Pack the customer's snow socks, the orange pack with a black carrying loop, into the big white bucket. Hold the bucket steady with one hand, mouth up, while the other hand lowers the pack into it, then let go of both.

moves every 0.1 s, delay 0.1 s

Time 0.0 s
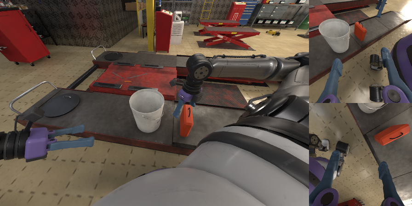C546 R536596327500600500582500557100e615541319 L443583290568558546571463440100e374582198

hold
R500503500 L500503500
R500510500e500509500 L500510500e500509500
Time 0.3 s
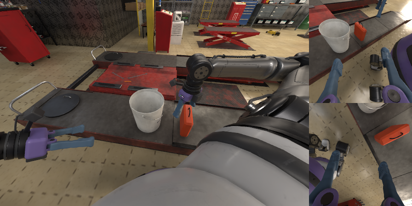C546 R536597327500600500582500557100e615541319 L443583290568557546571463440100e374582198

R500517500e500518500 L500518500e500518500
R500520500e500522500 L500521500e500522500
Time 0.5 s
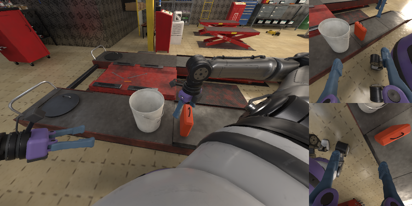C546 R536597327500600500582500557100e615540319 L443584290568558546572463440100e375581198

R500518500e500520500 L500517500e500520501
R500513500e500514500 L500512500e499513501
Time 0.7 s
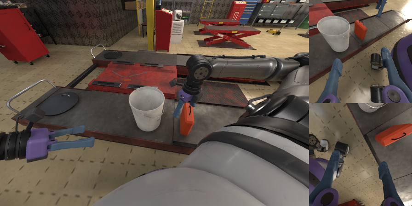C546 R536597326500600500582500557100e615540319 L443584290568558546572463440100e375581197

Le500505501
hold
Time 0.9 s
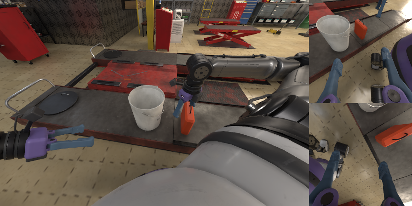C546 R536596327500600500582500557100e615541319 L443583290568558546571463440100e374582198

hold
hold
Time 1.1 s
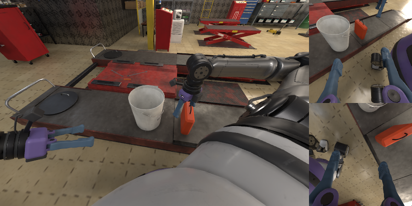C546 R536596327500600500582500557100e615541319 L443583290568558546571463440100e374582198

hold
R505506511502504498491 L505506511502502503494
R511512524504509495478 L511513523505504505483
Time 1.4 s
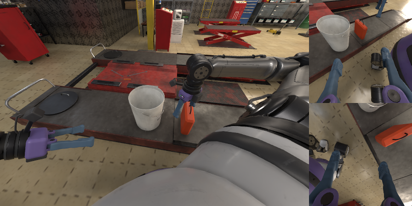C546 R536597327500600500582500557100e615541319 L443583290568558546571463440100e375582198

R515517532505512493500 L516518532507506507500
R517518535507513493477 L518521536508507509481
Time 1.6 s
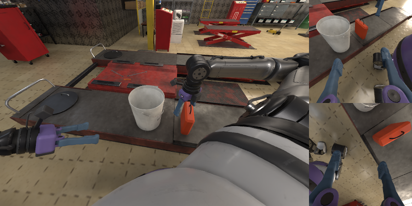C546 R538599332504600503585495552088e615542319 L445586295567558546571468437092e376584203

R518519538508514492500 L520522539509507510500
R518520538507514492485 L520522540509507510489
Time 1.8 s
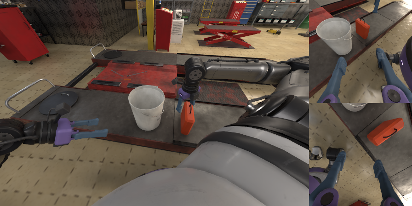C546 R542603339509599507590489543067e615545319 L449591303566560546569477431074e380586211

R518521537507514492500 L520523541509507510500
R519521537508514491492 L520523541509507510489
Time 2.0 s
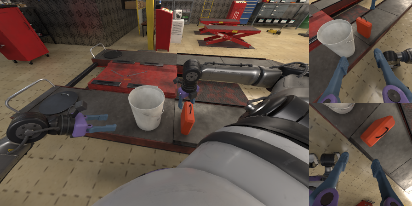C546 R546608348516598510593481532053e614551320 L454596312564562546566487426063e384588219

R518522536508514492500 L520523541509507510500
R518525534508514492500 L519523540509507510500
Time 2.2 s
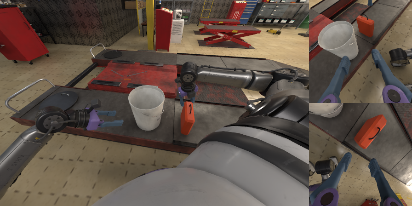C546 R550612356524596513594474521045e612557320 L459601321562563546562496422053e389588227

R519527531508514492500 L519525539510507510500
R518529528508513492500 L519526538510507510500
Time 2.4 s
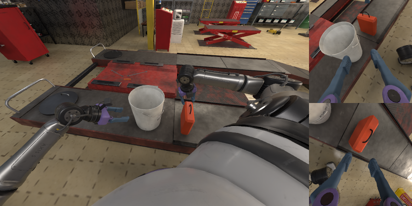C546 R554618363531594515594467509045e609562321 L463606330560565547557506418052e394588235

R517529524507512492500 L520528536509507510500
R514529518506511493500 L519529533509507510500
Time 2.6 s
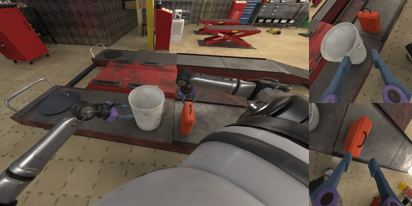C546 R558624369539591516592461498045e607567321 L468612338558566548552516416052e400588241

R511526511505508496500 L517528528508506509500
R508521506503504498500 L514526522507505507500
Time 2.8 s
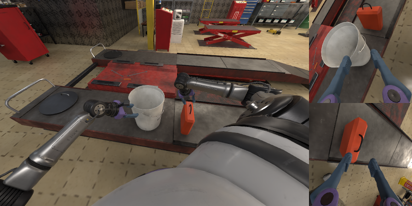C546 R562631374545588516589456488045e604572322 L472618346556567549545525414052e406588247

R504511503 L511523516505503504500
R501504501 L508519511
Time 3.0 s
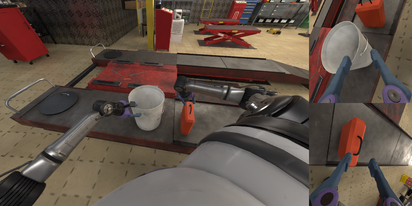C546 R564636375547587516588455484045e603574321 L475624351554567550540532414052e411588250

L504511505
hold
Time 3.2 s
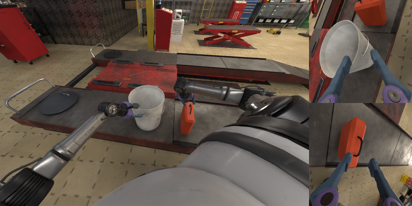C546 R564637375547587516588455484045e602574321 L478629353554567551538534414052e415588252

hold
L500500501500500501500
